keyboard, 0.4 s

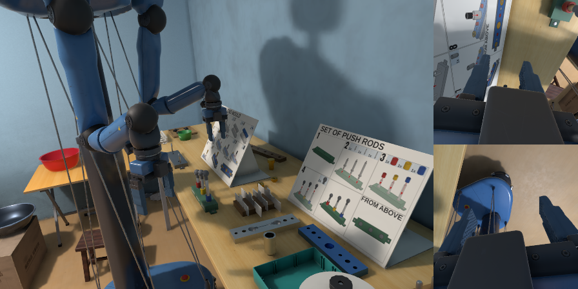R -198 376 735, 0 100 0, -54 0 -84, 94. L -37 376 1269, 0 100 0, -94 0 -33, 46. Base. Camera 573, -3 31 95, 100 10 0

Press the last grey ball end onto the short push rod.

esc
